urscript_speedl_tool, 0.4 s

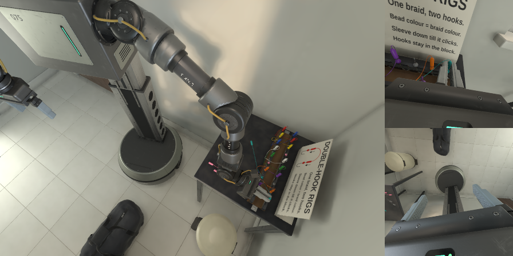R -534 500 356, 0 100 0, -97 0 25, 110. L 293 839 135, 80 33 -50, -53 -1 -85, 8. Base. Camera 1689, -2 87 49, 100 3 0

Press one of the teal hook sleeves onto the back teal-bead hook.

speedl(in_tool([0.000, 0.000, 0.000, 0.00, 0.00, 0.00]), a=5) # right
rq_move(0) # right
speedl(in_tool([-0.014, 0.000, 0.005, 0.00, 0.00, 0.00]), a=5) # left
rq_move(243) # left
set_base([0.000, 0.000, 0.000])
